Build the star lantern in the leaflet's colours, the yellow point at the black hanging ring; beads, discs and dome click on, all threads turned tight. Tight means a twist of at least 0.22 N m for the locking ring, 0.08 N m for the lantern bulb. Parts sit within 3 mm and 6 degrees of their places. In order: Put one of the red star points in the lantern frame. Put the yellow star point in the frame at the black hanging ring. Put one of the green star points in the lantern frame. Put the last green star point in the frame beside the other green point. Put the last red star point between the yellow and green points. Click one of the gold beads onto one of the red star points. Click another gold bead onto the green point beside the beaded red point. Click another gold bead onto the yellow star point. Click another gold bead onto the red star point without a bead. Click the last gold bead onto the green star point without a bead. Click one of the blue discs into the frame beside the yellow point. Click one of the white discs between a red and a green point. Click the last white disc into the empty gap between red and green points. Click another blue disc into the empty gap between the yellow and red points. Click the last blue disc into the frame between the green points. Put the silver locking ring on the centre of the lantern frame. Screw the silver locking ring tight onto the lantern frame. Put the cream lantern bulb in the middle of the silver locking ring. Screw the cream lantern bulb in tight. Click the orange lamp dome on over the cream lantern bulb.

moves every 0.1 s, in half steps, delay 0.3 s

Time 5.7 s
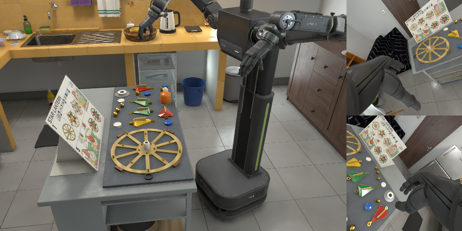C532 R460620651500600500411500454026t513520605i520558606m505559605r491534556l482533550e516559727 L572608508500600500589500546080t513510603i518411604m503410605r489410602l476412586e664578540

hold
L501496503
hold
hold
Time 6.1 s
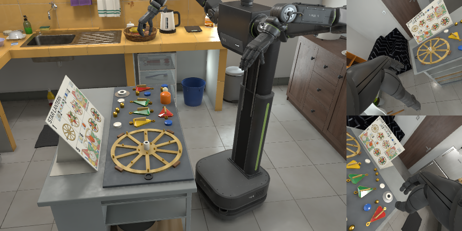C532 R460614651500600500411500454026t513520605i520558606m505559605r491534556l482533550e515552727 L572602508500600500589500546080t513510603i518411604m503410605r489410602l476412586e664570540

R502498504
hold
R500498507
R491496521
R477496549502502501500e512514525
R459496588504504501500e523526544
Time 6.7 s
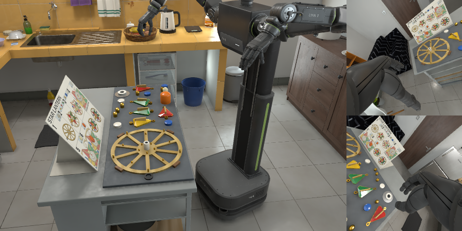C532 R460614651500600500411500454026t513520605i520558606m505559605r491534556l482533550e515551727 L572602508500600500589500546080t513510603i518411604m503410605r489410602l476412586e664570540

R446504629507504500500e530546563
R440520664507500497500e534570575
R443546683506494492500e536596584
R453580683503482488500e531622580
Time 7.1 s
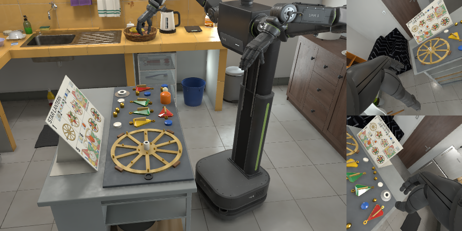C532 R457614657500600501411500455026t513520605i520558606m505559605r491534556l482533550e516553731 L572602508500600500589500546080t513510603i518411604m503410605r489410602l476412586e664570540

R469620662499468483500e520646568
R484654619496450481500e503660545
R497680563492434483500e482666519
R506688499487418487500e462668489
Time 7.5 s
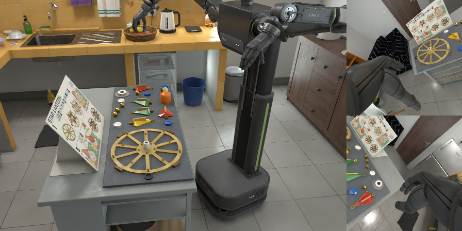C532 R448619683503600503412504453026t513520605i520558606m505559605r491534556l482533550e522566744 L572602508500600500589500546080t513510603i518411604m503410605r489410602l476412586e664570540

R509682443484406495500e449660461
R509660396482398502500e432634436
R508632369482396512500e423608418
R506600360483402518500e424578412
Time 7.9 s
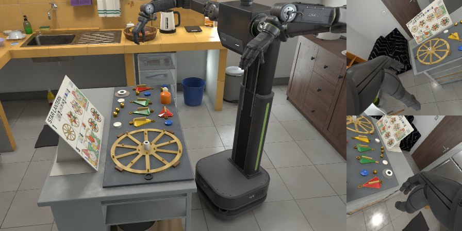C532 R446644697512599501430509429026t513520605i520558606m505559605r491534556l482533550e521591749 L572602509500600500589500546080t513510603i518411604m503410605r489410602l476412586e664570540

R505572369486414522500e432554414
R505548388488428521500e444534425
R505528417491446518500e459520442
R504514447494466513500e474508463
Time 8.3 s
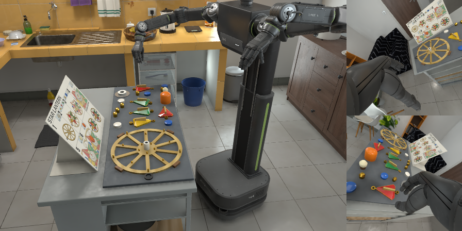C532 R447667681510599497476500403026t513520605i520558606m505559605r491534556l482533550e511610738 L572602508500600500589500546080t513510603i518411604m503410605r489410602l476412586e664570540

Re486502481
hold
hold
hold
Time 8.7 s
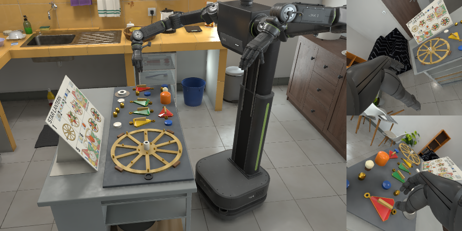C532 R447673665502600494510494401026t513520605i520558606m505559605r491534556l482533550e503615728 L572602508500600500589500546080t513510603i518411604m503410605r489410602l476412586e664570540

R500500500
R499506502
R499530502
R499556502
R501578503
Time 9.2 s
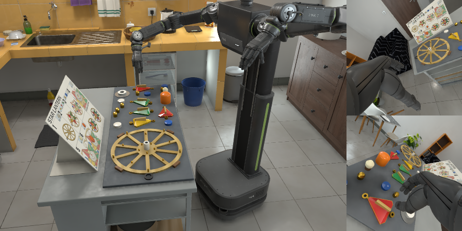C532 R447673664501600493513493401026t513520605i520558606m505559605r491534556l482533550e502615727 L572602508500600500589500546080t513510603i518411604m503410605r489410602l476412586e664570540

R501586503
R501578503
R502560501
R502536501
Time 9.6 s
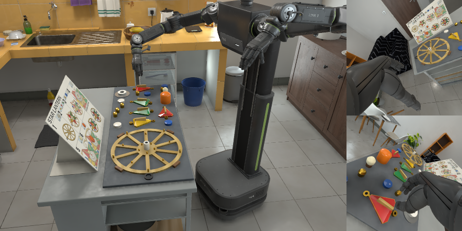C532 R447680664501600493513493401026t513520605i520558606m505559605r491534556l482533550e502618725 L572602508500600500589500546080t513510603i518411604m503410605r489410602l476412586e664570540

hold
hold
R503502499
hold
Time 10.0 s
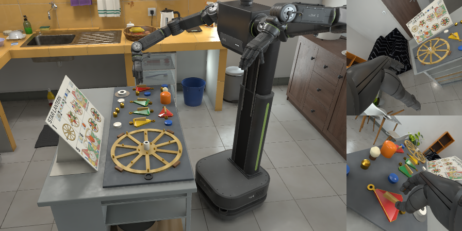C532 R447691664501600493512493401026t513520605i520558606m505559605r491534556l482533550e502623722 L572602508500600500589500546080t513510603i518411604m503410605r489410602l476412586e664570540

hold
R502498501
hold
R502504501t500506500i500494500m500495500
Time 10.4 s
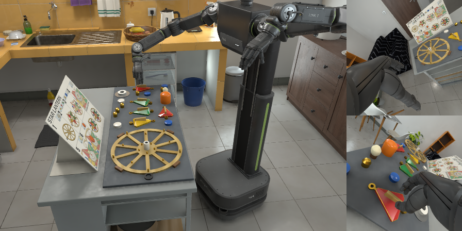C532 R447692664501600493512493401026t513520605i520558606m505559605r491534556l482533550e502623721 L572602508500600500589500546080t513510603i518411604m503410605r489410602l476412586e664570540

R502516501
R502528501t500506500i500493500m500495500
R502536501t500505500i500493500m500495500
R502532501t500505500i500493500m500495500
R502522501t500505500i500493500m500495500
Rt500505500i500499499m500495500
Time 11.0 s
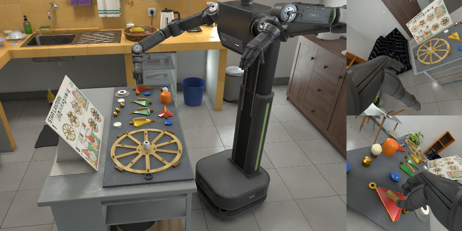C532 R447693664501600493513493401015t513526605i520553606m505554605r491534556l482533550e502624720 L572602508500600500589500546080t513510603i518411604m503410605r489410602l476412586e664570540

Rt499500500m500495500
Rt500502500i500499499m500498500
Rt500506498i499492499m500498498r500500499l501500499
Rt501512496i499491498m500496497r500500498l501500498
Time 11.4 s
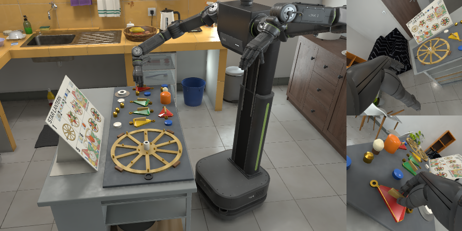C532 R447698664501600493512493401006t513530605i520547607m505549606r491534556l482533550e502627718 L572602508500600500589500546080t513510603i518411604m503410605r489410602l476412586e664570540

Rt501514495i498490497m500494497r500500497
Rl501500498
Rr500500497l500500498
hold
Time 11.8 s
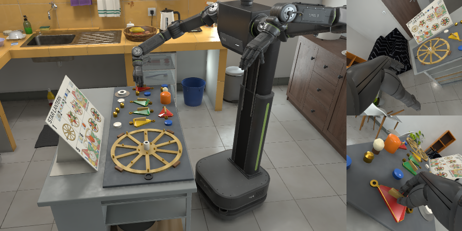C532 R447698664501600493512493401004t513530605i520546606m505548605r491534555l482533549e502627718 L572602508500600500589500546080t513510603i518411604m503410605r489410602l476412586e664570540

Rt502513495r500500498l500500498
Rr500500498
R503488499
R504470498r500500498l500501498
R513446484
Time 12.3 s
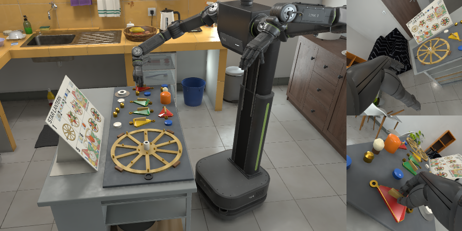C532 R447698664501600493512493401003t513531605i520546606m506547605r492533551l482533546e502627718 L572602508500600500589500546080t513510603i518411604m503410605r489410602l476412586e664570540

R531422463500504500500
R555414431500506500500r500501499l500501499e504452541
R580418402500510500500
R597430379498512499500
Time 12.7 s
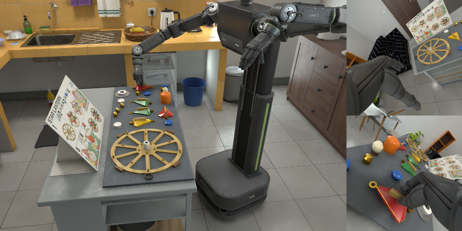C532 R447695664501600493512493401004t513530605i520546606m506547605r492533549l482534544e502625720 L572602508500600500589500546080t513510603i518411604m503410605r489410602l476412586e664570540

R610444366498514499500
R614458360497516498500m499495497r500501499l500500499
R617468356497516498500
R615476355496514499500
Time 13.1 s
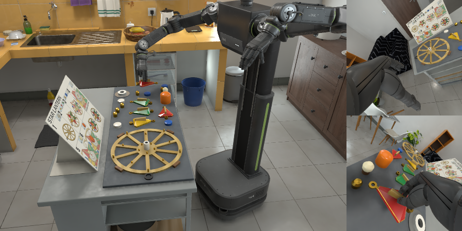C532 R456682651500600494508494400004t513530605i520546606m506547605r492534548l482535543e503618726 L572602508500600500589500546080t513510603i518411604m503410605r489410602l476412586e664570540

R615484355497514501500
R617492356498514499500t503514496r500501499
R615498355498516499500
R612506360497516501500
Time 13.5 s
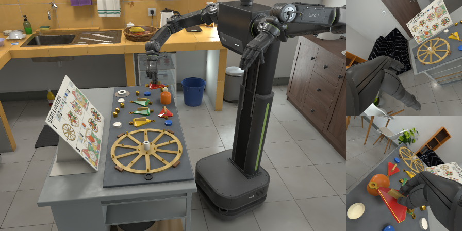C532 R473677629500600494500494400004t512530605i520546606m505547605r492535548l481535543e500619722 L572602508500600500589500546080t513510603i518411604m503410605r489410602l476412586e664570540

R606514369497516501500e499564382
R590522389497514501500
R569528418
R543528449
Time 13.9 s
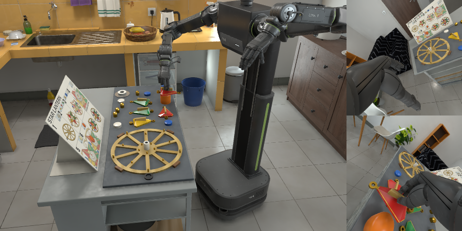C532 R491677607500600494493494400003t513530605i520546606m505547605r492536547l481535542e497627707 L572602508500600500589500546080t513510603i518411604m503410605r489410602l476412586e664570540

R523522477
hold
hold
hold
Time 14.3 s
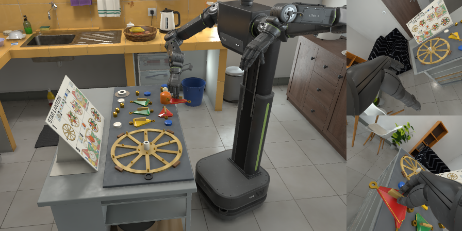C532 R503681592499600494487494401003t513531605i520546606m505547605r492536547l481535542e498635693 L572602508500600500589500546080t513510603i518411604m503410605r489410602l476412586e664570540

hold
hold
R501498503 B503505499
B508513498
